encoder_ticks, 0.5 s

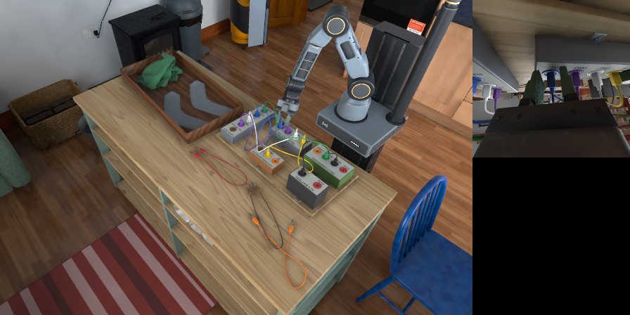R joints 54 26 140 80 30 -153, 316 -199 82, 48 18 -86, -37 93 -1, 30. Torso joints 571. Base. Camera 1293 561 1171, -45 -50 -74, -75 66 1
2667,2339,3642,2962,2386,313,30,571,0,0,2048

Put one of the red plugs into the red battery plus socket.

2677,2163,3641,2675,2441,610,34,570,0,0,2048
